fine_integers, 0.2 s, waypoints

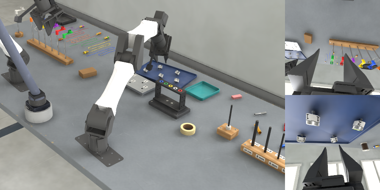R 618 -5 49, 57 30 -76, -55 83 -9, 38. L 215 317 189, 32 -1 -95, 1 100 -1, 75. Camera -579 -1245 885, 57 65 -51, 76 -65 3
61757,-495,4903,-7432,23305,1572,3800,21484,31738,18862,87,28169,-129,7500

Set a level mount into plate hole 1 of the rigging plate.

61756,-495,3403,-7409,23293,1563,3801,21487,31741,18852,17,28171,-119,7500
